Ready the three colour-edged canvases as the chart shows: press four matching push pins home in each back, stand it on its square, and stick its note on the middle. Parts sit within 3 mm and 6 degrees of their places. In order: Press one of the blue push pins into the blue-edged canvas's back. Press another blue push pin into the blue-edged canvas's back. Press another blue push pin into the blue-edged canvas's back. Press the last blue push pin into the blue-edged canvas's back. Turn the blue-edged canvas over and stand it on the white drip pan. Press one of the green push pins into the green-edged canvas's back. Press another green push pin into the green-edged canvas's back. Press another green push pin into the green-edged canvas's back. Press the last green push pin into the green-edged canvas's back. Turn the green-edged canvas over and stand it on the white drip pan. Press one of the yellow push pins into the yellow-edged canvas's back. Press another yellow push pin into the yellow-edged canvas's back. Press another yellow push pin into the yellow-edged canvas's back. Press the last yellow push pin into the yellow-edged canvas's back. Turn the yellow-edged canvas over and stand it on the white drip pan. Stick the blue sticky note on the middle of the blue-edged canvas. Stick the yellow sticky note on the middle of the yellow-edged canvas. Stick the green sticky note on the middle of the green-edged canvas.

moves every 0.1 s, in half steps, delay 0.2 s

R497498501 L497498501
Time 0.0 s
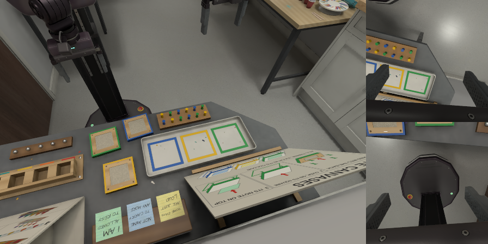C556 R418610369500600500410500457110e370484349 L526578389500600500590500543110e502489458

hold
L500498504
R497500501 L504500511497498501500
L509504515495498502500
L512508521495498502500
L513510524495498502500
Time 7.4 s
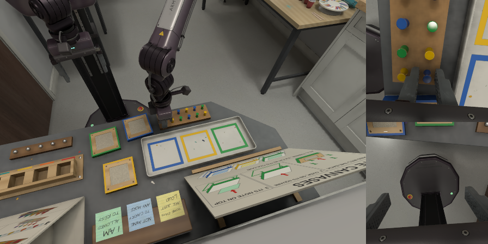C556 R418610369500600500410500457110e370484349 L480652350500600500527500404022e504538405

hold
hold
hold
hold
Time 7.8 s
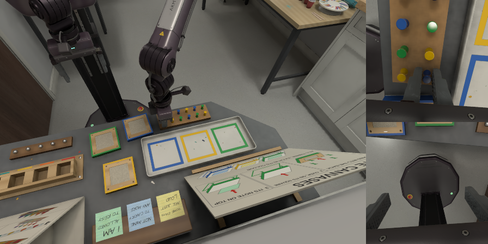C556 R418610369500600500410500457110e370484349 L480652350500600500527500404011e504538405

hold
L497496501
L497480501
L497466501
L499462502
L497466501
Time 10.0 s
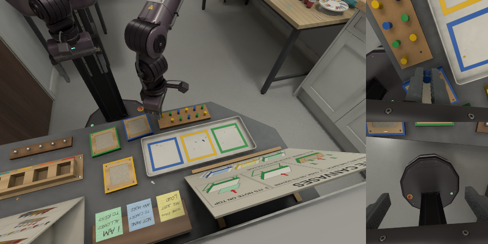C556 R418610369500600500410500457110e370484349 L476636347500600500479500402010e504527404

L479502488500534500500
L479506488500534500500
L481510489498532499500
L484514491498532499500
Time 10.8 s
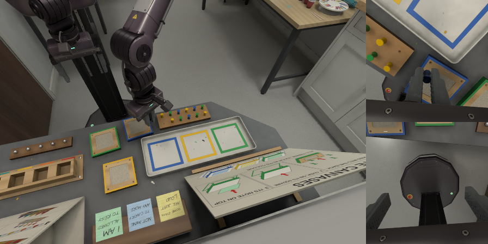C556 R417610369500600500410500457110e370484349 L469640342500600500432500426010e498527396

L494518499498530499500
L496514500500522500500
L496510500500514500500
L497504501500508500500
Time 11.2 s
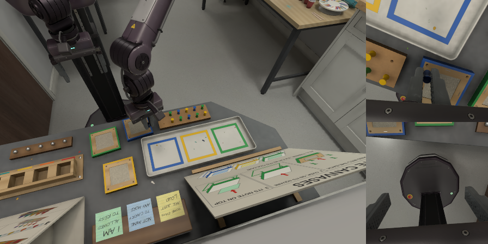C556 R417610369500600500410500457110e370484349 L468644341500600500417500444010e496529394

hold
hold
L499514502
L498530504
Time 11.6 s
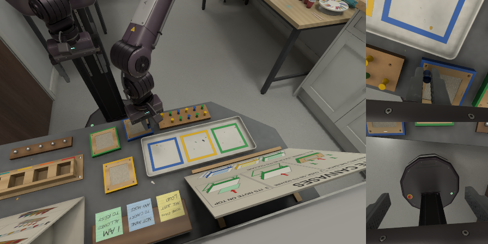C556 R417610369500600500410500457110e370484349 L467645341500600500414500449010e495530393

L497530503
L497520501e496526494
L497518501e498524499
L497520501e497526497
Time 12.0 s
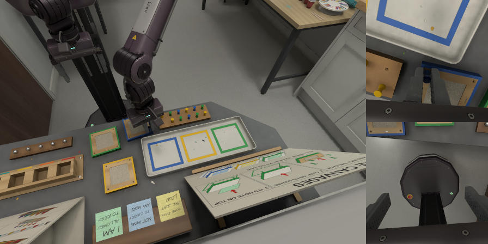C556 R417610369500600500410500457110e370484349 L467650341500600500414500449010e494533392

L497518501e498524499
Le498514499
L497506501
L497500501
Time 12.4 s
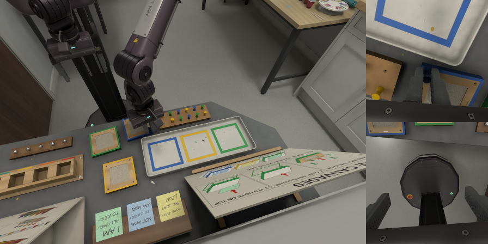C556 R417610369500600500410500457110e371484349 L467652341500600500414500449010e495536393

L497498501
hold
hold
L497498503500500500513
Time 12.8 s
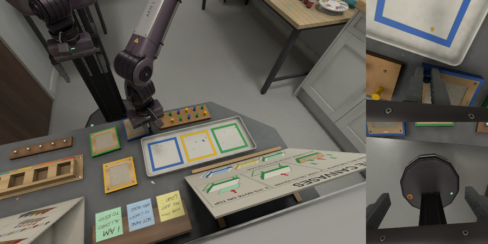C556 R418610369500600500410500457110e371484349 L467652341500600500414500449010e495536393

hold
hold
hold
hold
hold
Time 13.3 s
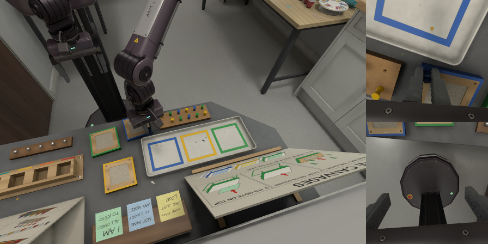C556 R417610369500600500410500457110e370484349 L467652341500600500414500449017e495536393

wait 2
L499494502
L499472502
L503450503
L520444518500506500500
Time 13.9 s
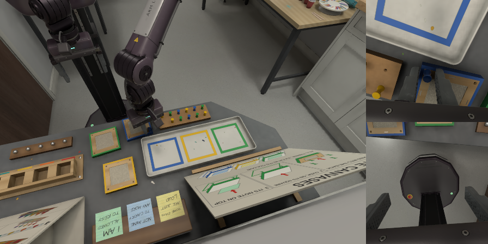C556 R417610369500600500410500457110e370484349 L467651341500600500414500449023e495536393

L541452536500514500500
L561476554500518500500
L575500563500520500500e544502566
L578516564500522500500e543512570
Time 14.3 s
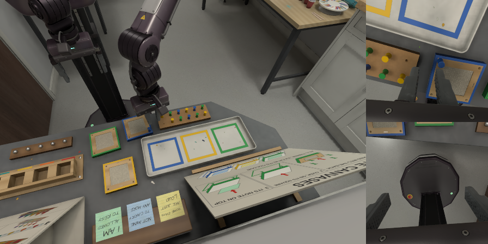C556 R417610369500600500410500457110e370484349 L474640346500600500411500455023e501529400

L573520562500520500500e536520567
L554514546501516498500e528526554
L535510534501510498500e518526537
L515504516
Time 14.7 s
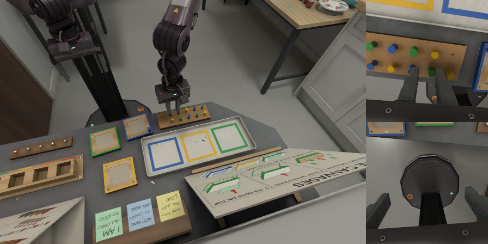C556 R418610369500600500410500457110e371484349 L491643360499600500405499469023e511530415

hold
hold
hold
L499516502
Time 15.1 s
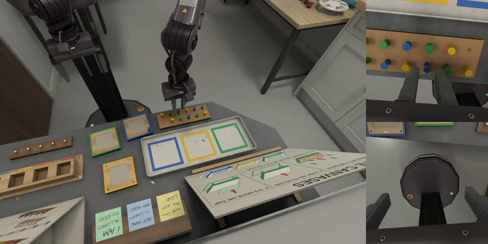C556 R417610369500600500410500457110e370484349 L494644362500600500404500472023e513533421

L499532502
L497534503500502500500
L496526500
hold
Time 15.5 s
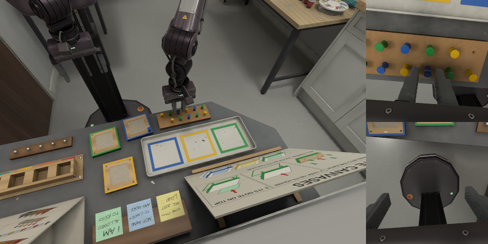C556 R418610369500600500410500457110e370484349 L495649362500600500404500472023e513535420

L497502501
L497498501500500500477
hold
hold
hold
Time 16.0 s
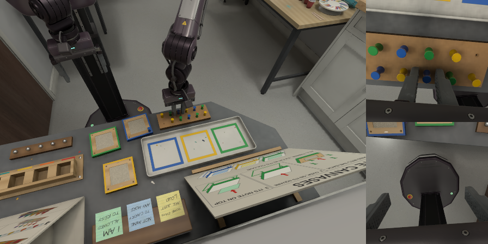C556 R417610369500600500410500457110e370484349 L494652362500600500404500473023e512537419

hold
hold
hold
hold
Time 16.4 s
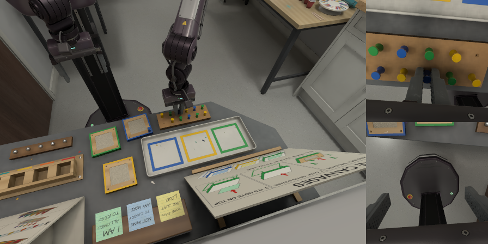C556 R418610369500600500410500457110e370484349 L494652362500600500404500473010e512537419

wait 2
L499496502
L497482501
L497466501
L497460501
L497466501
L497480501
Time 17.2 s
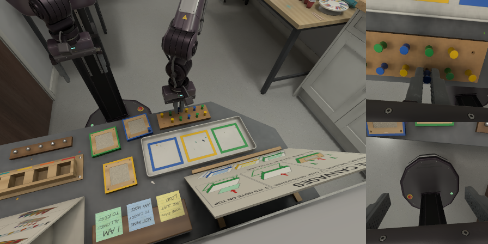C556 R418610369500600500410500457110e370484349 L495647362500600500404500473010e513535420

hold
hold
hold
L477494498
L453488496
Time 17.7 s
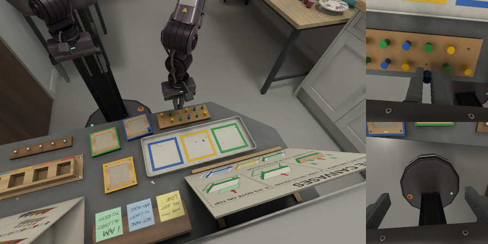C556 R418610369500600500410500457110e370484349 L494644362500600500404500473010e513533421

L433482493
L420480492
L413484493
L411492492e477502450
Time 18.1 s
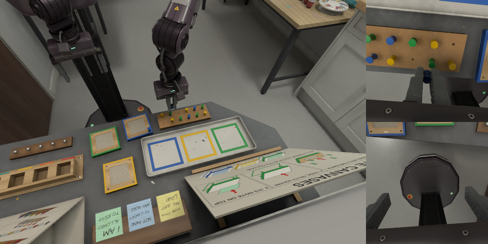C556 R418610369500600500410500457110e370484349 L486642361500600500404500473010e512533419

L418506491
L431518493
L451524497
L470522497
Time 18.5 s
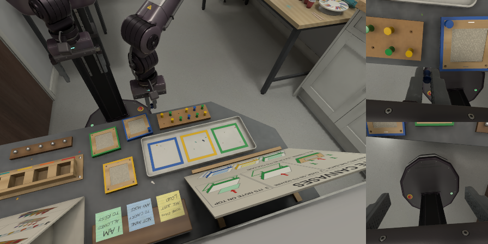C556 R417610369500600500410500457110e371484349 L467641360500600500404500473010e507534409

L487514499
hold
L499498502
hold
